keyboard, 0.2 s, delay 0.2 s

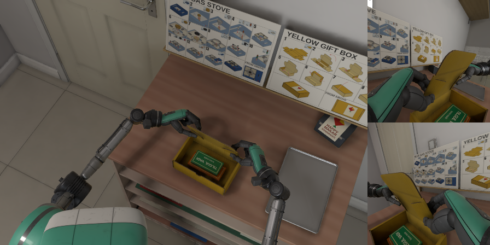R 155 1307 622, -72 58 39, 18 -39 91, 3, tips 14 39 123, 24 58 125, 6 55 122, -10 43 56, -22 42 51. L 25 1306 699, 69 56 -46, -71 40 -58, 2, tips 15 -39 123, 23 -58 125, 6 -55 123, -10 -43 56, -22 -42 51. Base. Camera 1437, -1 87 49, 100 2 0

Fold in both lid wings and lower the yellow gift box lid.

R> a2 f5 s4 i8 q1 l1 x3 L> a2 f4 s4 i4 l7 x2
